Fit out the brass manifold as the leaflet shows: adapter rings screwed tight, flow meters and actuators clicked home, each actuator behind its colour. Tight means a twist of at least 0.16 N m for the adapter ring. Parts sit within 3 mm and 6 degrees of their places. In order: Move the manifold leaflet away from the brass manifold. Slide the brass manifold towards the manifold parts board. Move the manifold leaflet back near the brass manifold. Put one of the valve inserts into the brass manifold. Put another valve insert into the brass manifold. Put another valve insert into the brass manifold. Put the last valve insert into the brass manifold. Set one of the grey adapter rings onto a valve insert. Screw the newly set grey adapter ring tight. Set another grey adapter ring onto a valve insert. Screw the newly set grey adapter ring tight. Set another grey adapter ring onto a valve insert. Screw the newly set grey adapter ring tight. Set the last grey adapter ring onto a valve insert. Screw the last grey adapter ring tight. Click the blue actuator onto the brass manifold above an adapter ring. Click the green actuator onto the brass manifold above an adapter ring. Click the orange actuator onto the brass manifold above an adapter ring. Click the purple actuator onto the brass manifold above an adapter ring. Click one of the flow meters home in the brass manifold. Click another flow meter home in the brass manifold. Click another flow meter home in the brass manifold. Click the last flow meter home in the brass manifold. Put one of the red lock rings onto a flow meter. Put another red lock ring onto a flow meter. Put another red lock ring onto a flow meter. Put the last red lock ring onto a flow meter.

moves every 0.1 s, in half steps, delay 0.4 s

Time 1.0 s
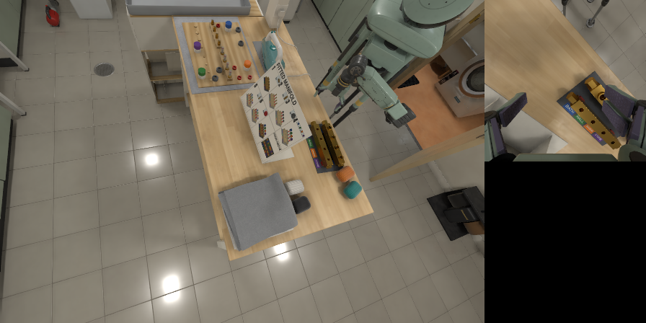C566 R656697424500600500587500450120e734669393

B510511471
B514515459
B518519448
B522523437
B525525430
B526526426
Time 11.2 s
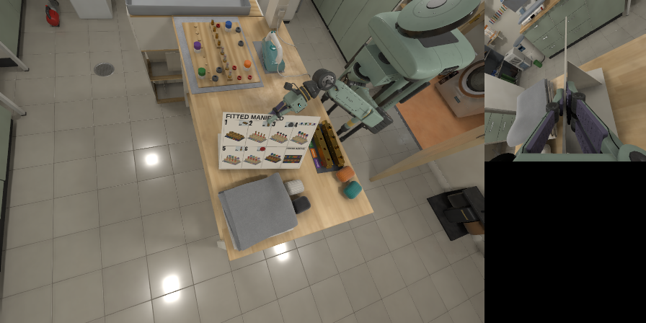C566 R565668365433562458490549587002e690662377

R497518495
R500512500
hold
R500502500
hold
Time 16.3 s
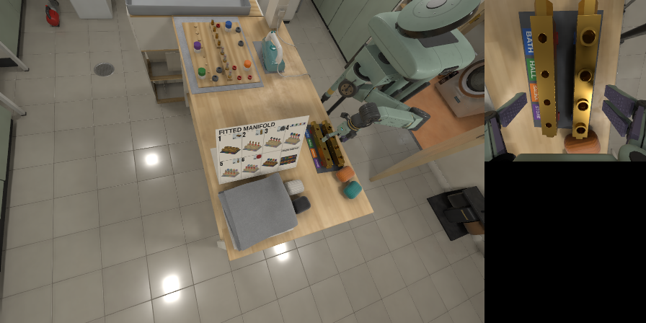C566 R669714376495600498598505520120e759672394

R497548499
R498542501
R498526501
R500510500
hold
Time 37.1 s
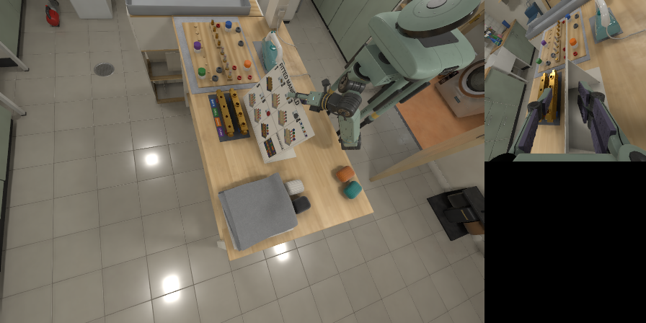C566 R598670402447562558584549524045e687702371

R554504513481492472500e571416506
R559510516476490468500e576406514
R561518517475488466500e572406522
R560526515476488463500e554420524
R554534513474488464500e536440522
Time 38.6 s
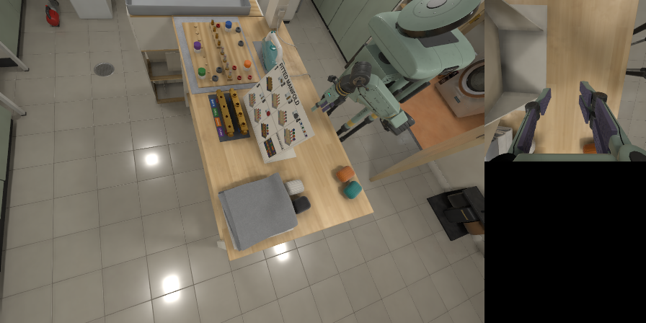C566 R636684401493599508594504533050e720662378

R500500500
hold
B500501500
B500503500
B500505500
B499507499
B499509499
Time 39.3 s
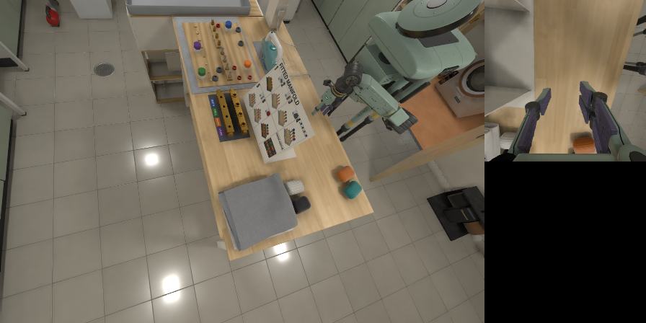C566 R640691402500600500593500536050e721661379

B499512499
B499514499
B499517499
B499519499
B499521499
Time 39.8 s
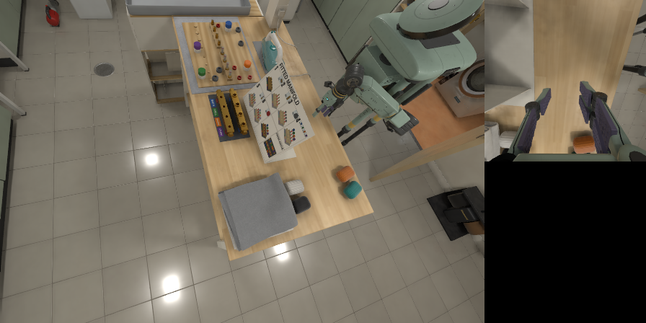C566 R641691400500600500593500536050e722661376

B499523498
B499524498
B498526498
B498529498
B498531498
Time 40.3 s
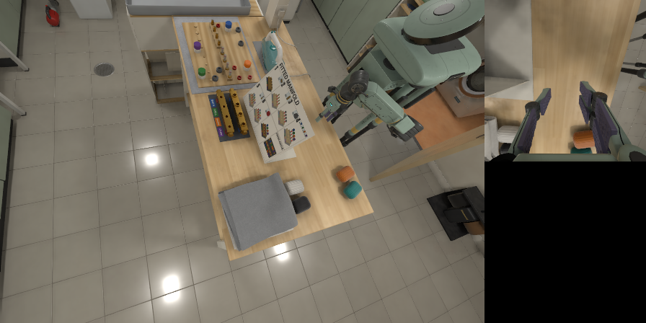C566 R644691392500600500593500536050e726661368

B498533498
B498534498
B498535498
B498537497
B498538497
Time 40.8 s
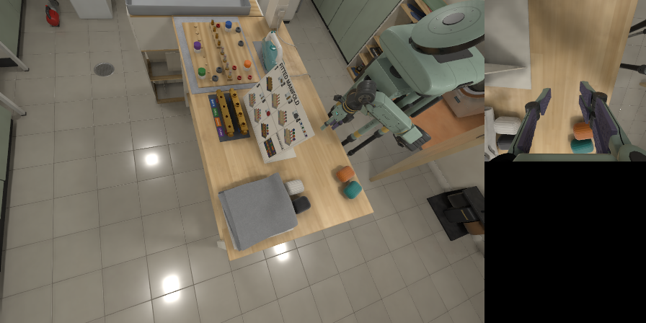C566 R650691380500600500594500535050e731661356

B497541497
B497542498
B497543497
B498544497
B498545497
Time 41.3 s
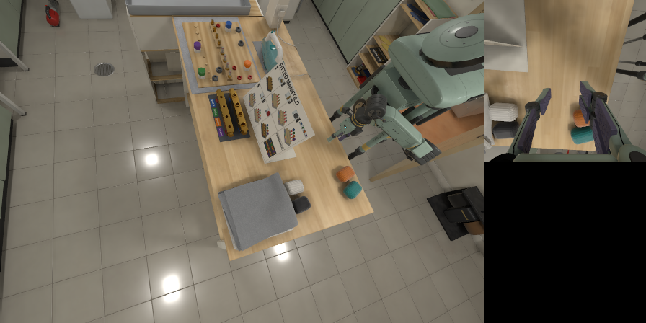C566 R657691365500600500594500534050e738661339

B497545497
B497546497
B497548497
B497548497
B497548496
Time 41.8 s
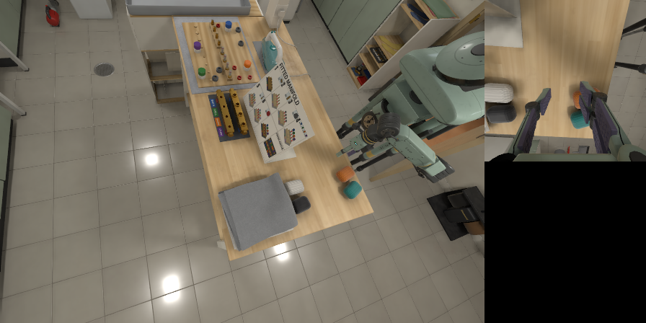C566 R665691345500600500594500534050e746661319

B497549496
B497549497
B497550497
B497550497
B497549496
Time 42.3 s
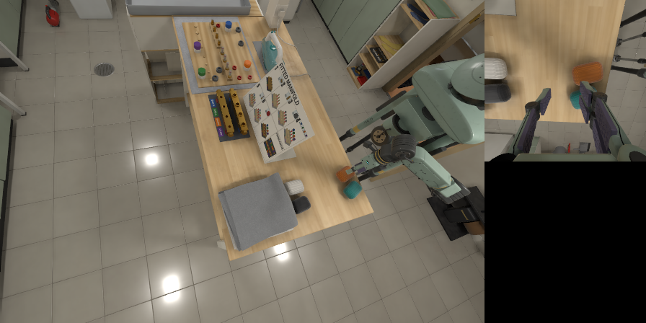C566 R674691324500600500595500532050e755661297

B497549496
B497549497
B497548497
B497549497
B498548496
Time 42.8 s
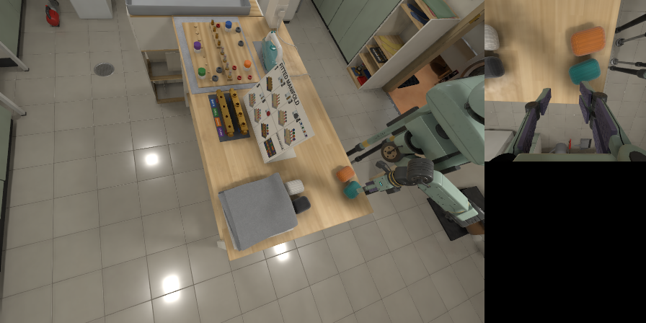C566 R683691302500600500595500531050e763661275

B498546497
B497545497
B497545497
B497543497
B498542497
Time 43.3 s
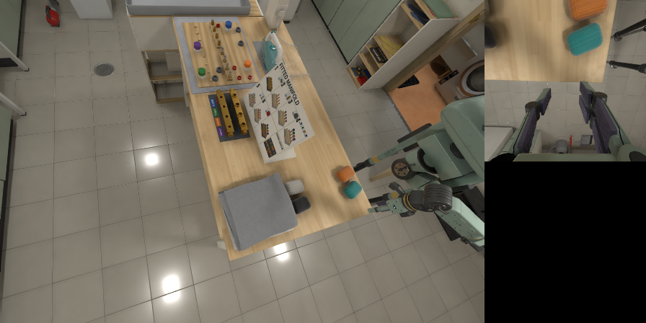C566 R692691280500600500595500530050e771661252

B498542497
B498541497
B497539498
B497536498
B498535498
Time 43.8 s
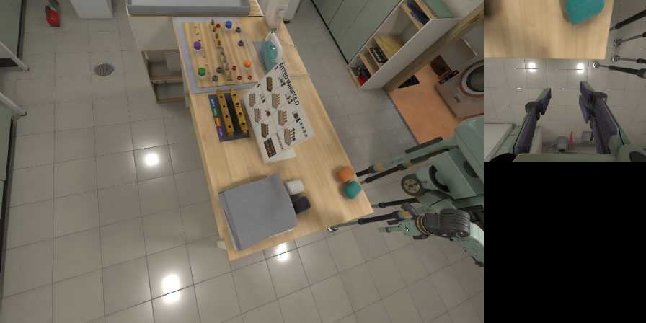C566 R699691261500600500596500529050e779661231

B498535497
B498533498
B498530498
B498529498
B499527498
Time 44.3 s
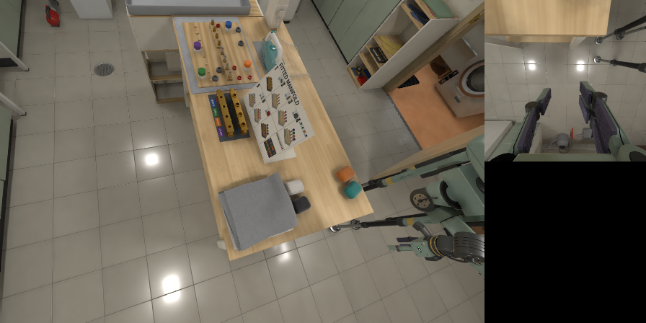C566 R705691244500600500596500528050e785661213

B499524498
B499522498
B498520499
B499519499
B499516499
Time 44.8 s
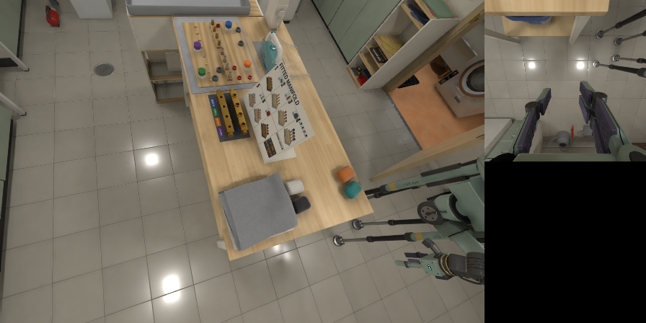C566 R710691229500600500596500528050e789661199

B499514499
B499512499
B499510499
B500507500
B500504500
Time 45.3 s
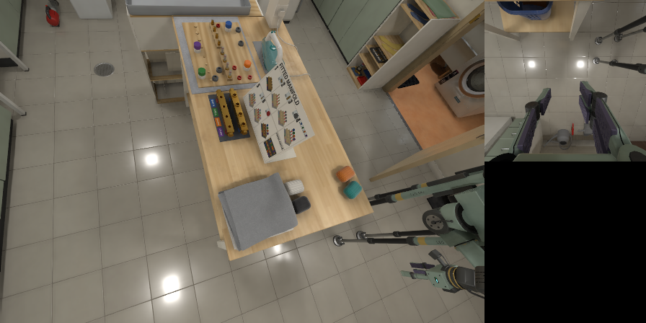C566 R713691221500600500596500527050e792661189

hold
hold
hold
B502502500
B506506500
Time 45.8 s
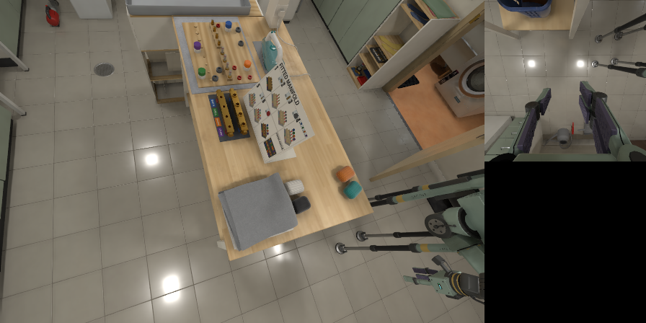C566 R715691217500600500596500527050e794661185

B512512500
B518518500
B523522500
B527527500
B532532500
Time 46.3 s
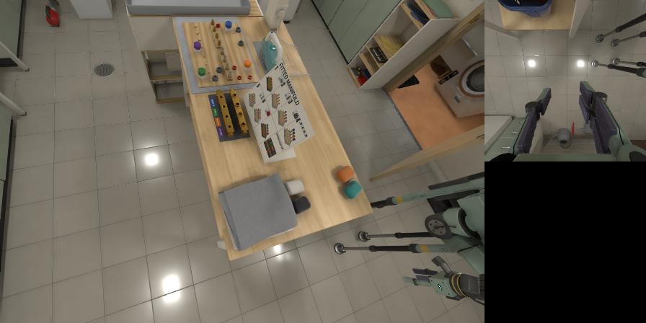C566 R714691215500600500596500527050e793661184

B536536499
B539538499
B543542500
B545544500
B545544500
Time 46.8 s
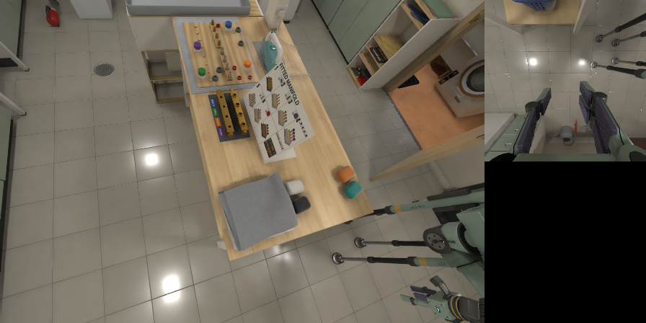C566 R705691198500600500596500527050e785661169

B545544499
B545544500
B545544500
B544543500
B540540499
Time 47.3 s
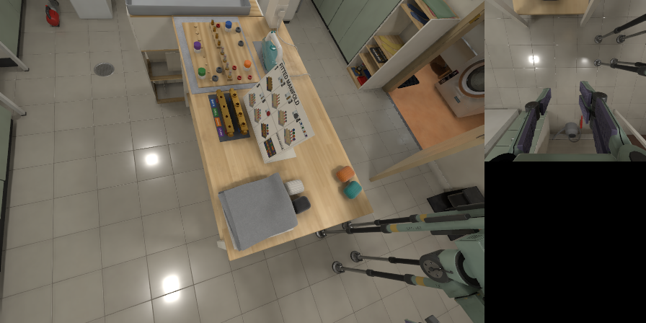C566 R689691171500600500596500527050e769661143

B537537499
B533532500
B530529500
B525524500
B519519500
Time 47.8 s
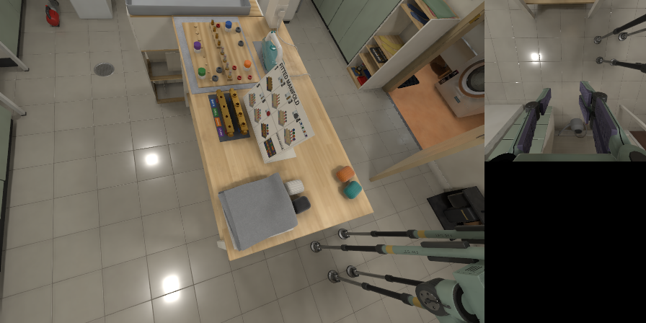C566 R674691145500600500596500526050e754661115

B513513500
B508508500
hold
B504500500
B508500500
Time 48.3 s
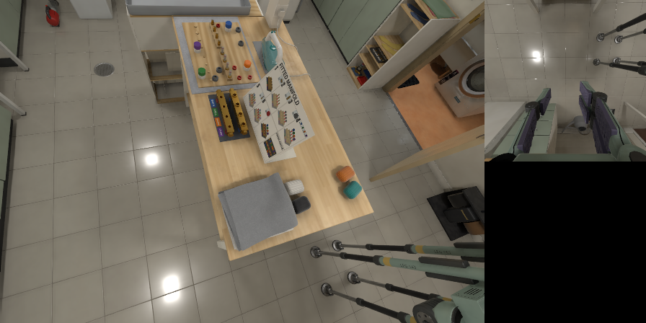C566 R665691129500600500596500527050e744661098

B515500500
B521500500
B526500500
B531500500
B536500500
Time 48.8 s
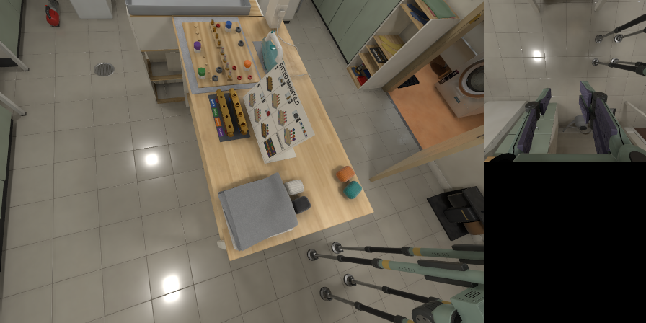C566 R662691127500600500596500526050e741661095

B541500500
B544501500
B549500500
B553500500
B559500500
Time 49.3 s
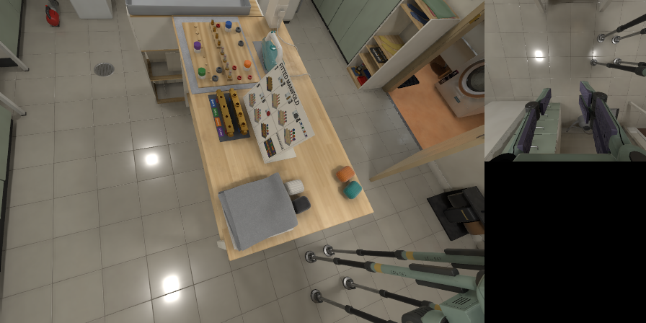C566 R647691122500600500596500526050e728661091

B562500500
B565500500
B566500500
B569500500
B572500500
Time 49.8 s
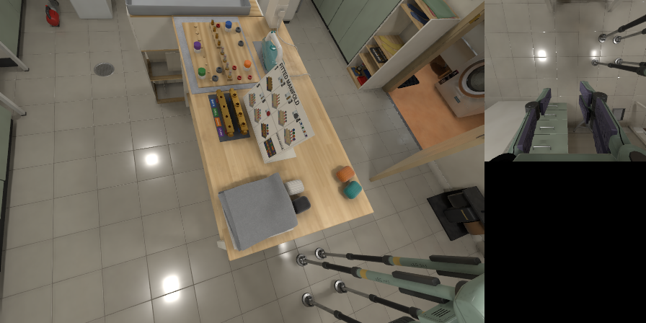C566 R621691115500600500596500526050e703661084

B574500500
B576500500
B576500500
B579500500
B579500500
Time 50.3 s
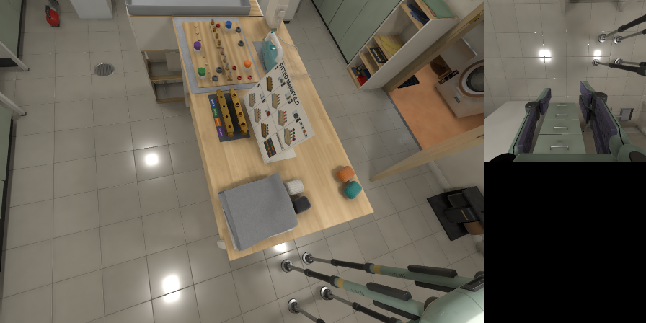C566 R587691105500600500596500526050e669661074

B579500500
B579500500
B578500500
B576500500
B575500500
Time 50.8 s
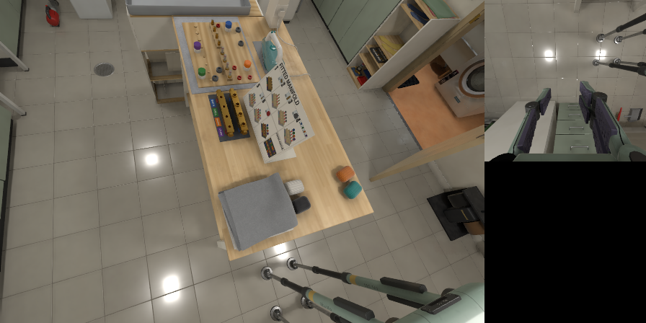C566 R548691094500600500596500526050e631661063

B574500500
B572500500
B568500500
B565500500
B564500500
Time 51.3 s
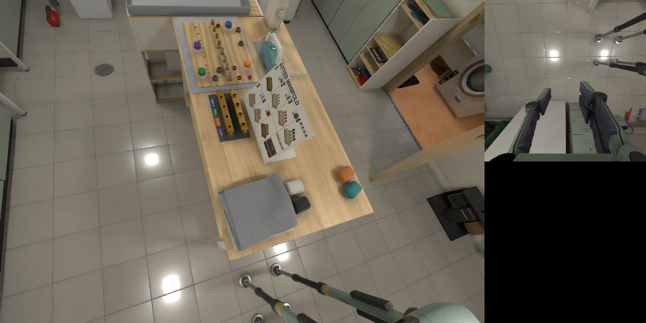C566 R510691083500600500596500526050e593661052

B561500500
B556500500
B552500500
B548500500
B544500500
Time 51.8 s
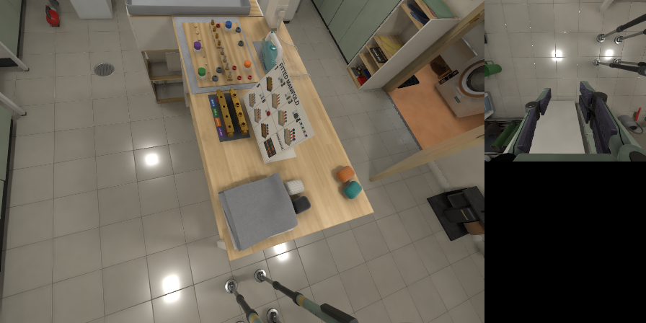C566 R477691074500600500596500526050e559661043

B540500500
B534500500
B528500500
B522500500
B517500500
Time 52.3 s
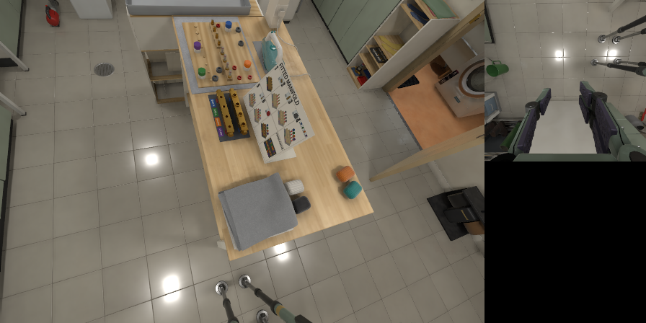C566 R453691067500600500596500526050e533661035

B512500500
B507500500
B503500499
B504500495
B509500488
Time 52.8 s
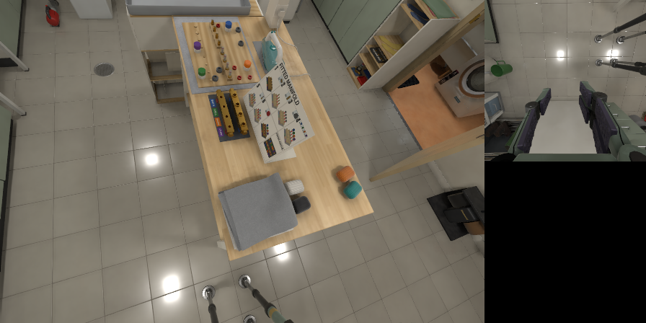C566 R440691063500600500596500526050e520661032

B515500481
B520500474
B525499468
B529499461
B534499455
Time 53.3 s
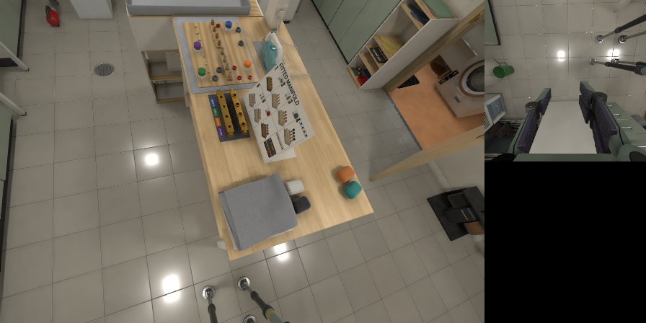C566 R436691065500600500597500524050e515661031

B538498448
B542498444
B546497438
B550497433
B553496429
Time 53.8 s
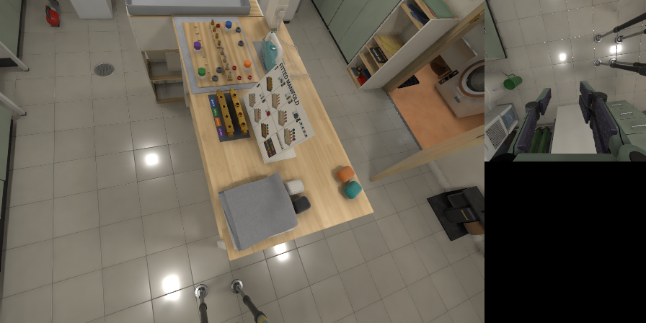C566 R415691079500600500599500511050e491661035

B555496426
B558496422
B559496420
B561496418
B564495414
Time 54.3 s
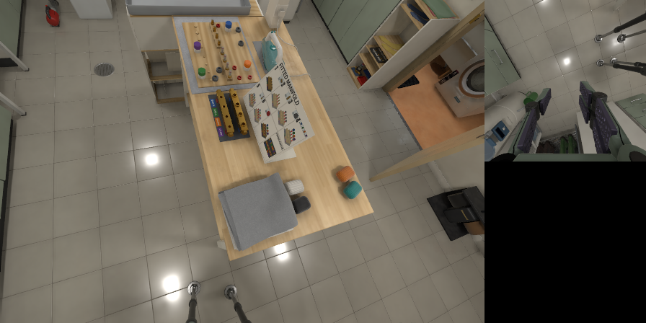C566 R382691111500600500599500488050e448661049

B565495413
B564495413
B564495413
B564494413
B564495414
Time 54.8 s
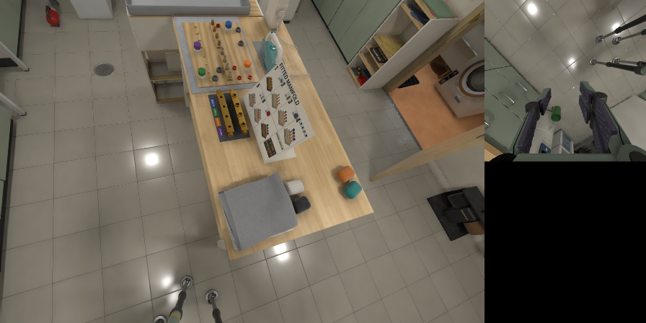C566 R353691160500600500591500460050e399661081

B562495416
B560496419
B559496421
B557496423
B554496428
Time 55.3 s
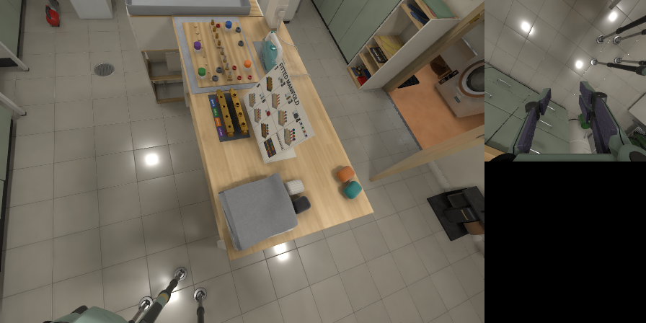C566 R340691218500600500575500434050e359661130

B551497431
B547497437
B544498440
B539498447
B535499452
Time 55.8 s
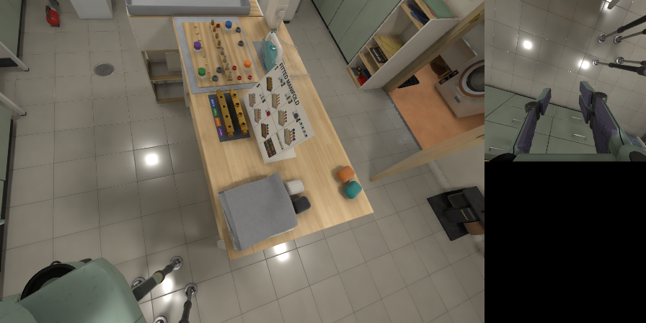C566 R343691271500600500554500416050e337661182

B532499458
B526499466
B521499472
B516500478
B511500484
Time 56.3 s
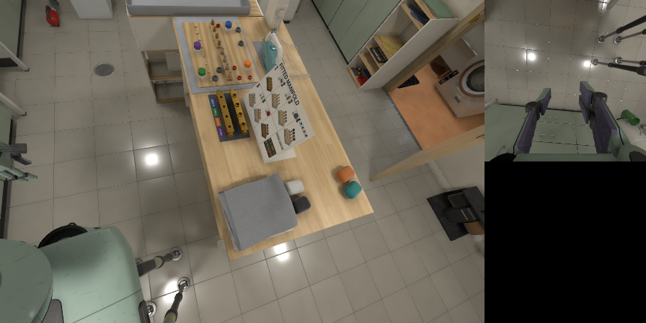C566 R355691307500600500536500407050e331661223

B506500492
B503500498
B506500500
B511500500
B518500500
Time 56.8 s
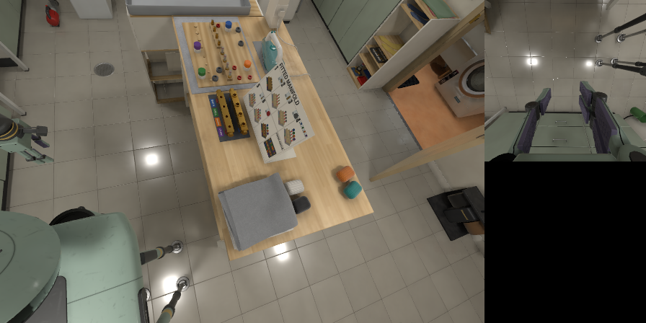C566 R362691322500600500528500404050e331661242

B525500500
B531500500
B537500500
B542500500
B547500500
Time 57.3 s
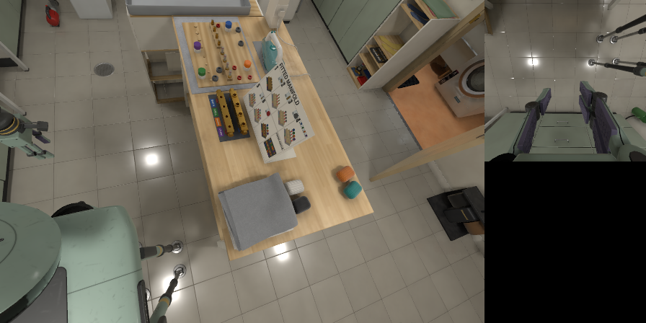C566 R360691327500600500528500404050e330661246

B551500499
B556500499
B560500500
B565500500
B567500500
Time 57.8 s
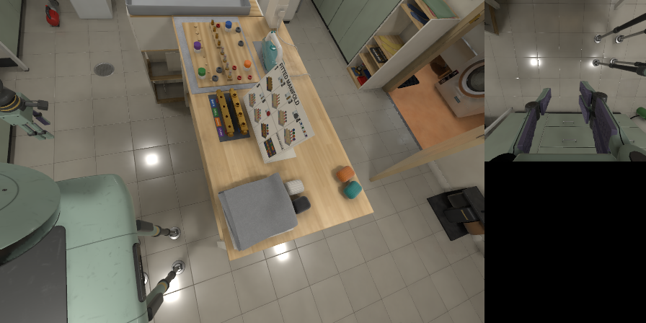C566 R354691347500600500528500404050e325661265

B571500500
B573500500
B575500500
B577500500
B578500500
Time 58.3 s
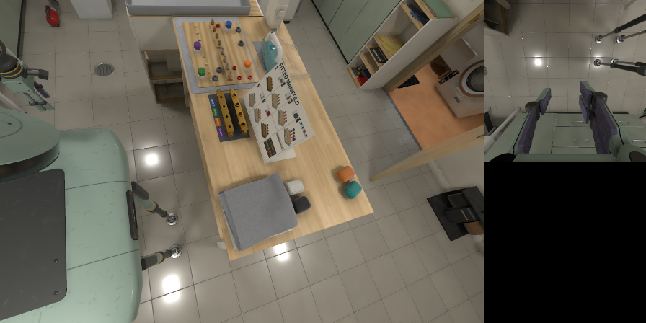C566 R345691378500600500528500404050e315661295

B579500500
B579500500
B578500500
B576500500
B574500500
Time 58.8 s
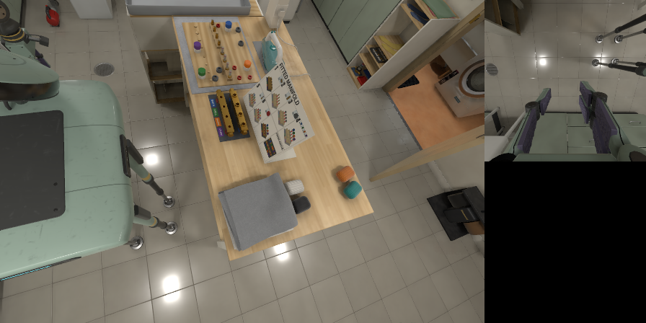C566 R333691416500600500528500404050e304661332

B573500500
B570500499
B566500499
B563500500
B558500500
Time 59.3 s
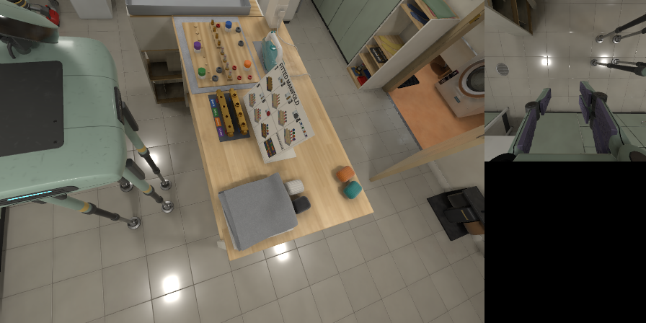C566 R322691453500600500528500404050e293661370

B555500500
B549500500
B545500500
B540500500
B534500500
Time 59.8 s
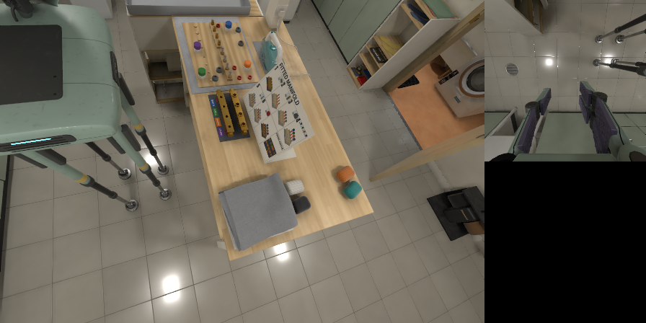C566 R312691485500600500528500404050e283661403

B529500500
B523500500
B516500500
B509500500
hold
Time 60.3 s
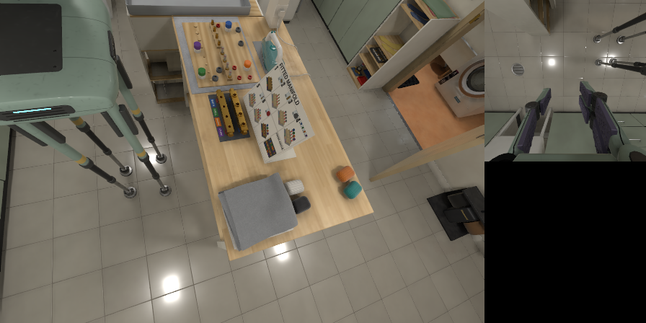C566 R306691505500600500528500404050e276661424

B501501496
B503502490
B506504482
B508505476
B509507469
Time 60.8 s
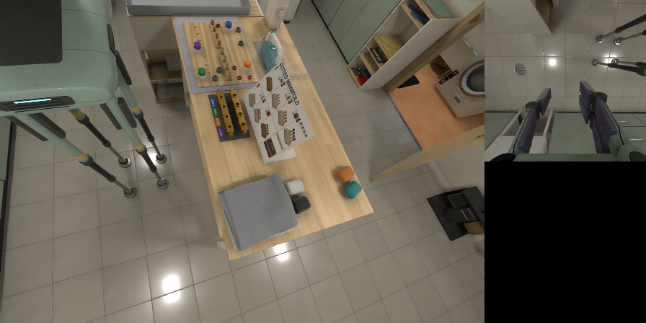C566 R305691511500600500528500404050e274661431

B511508463
B513510457
B515510452
B517512445
B518513439
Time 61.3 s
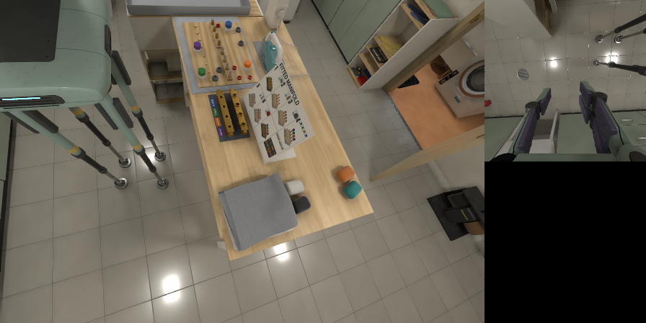C566 R311691518500600500520500402050e274661440

B519514435
B521514432
B523515426
B523515424
B524516420
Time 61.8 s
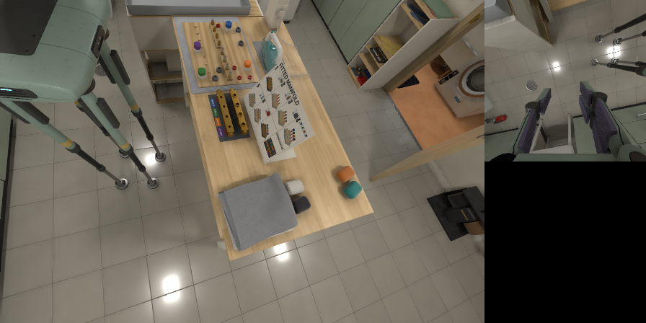C566 R329691534500600500501500400050e278661463

B525517420
B526518415
B527518414
B527517414
B527517412
